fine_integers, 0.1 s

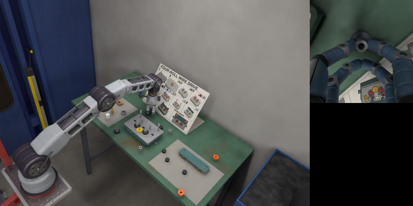R 1061 -29 31, 0 1 -100, 78 63 0, 14, tips 19 -14 147, 18 16 147, -18 6 143, -18 -6 143. Base. Camera 125 -819 1156, 59 48 -65, 69 -72 9
106111,-2852,3058,-13563,-28316,-94,1422,1860,-1446,14663,1842,1577,14664,-1843,551,14330,-1842,-552,14330,0,0,0

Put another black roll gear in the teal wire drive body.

105438,-3217,7475,-12980,-28581,-89,43,1863,171,13980,1842,-787,13581,-1842,-726,13665,-1842,725,13666,-1,-12,0
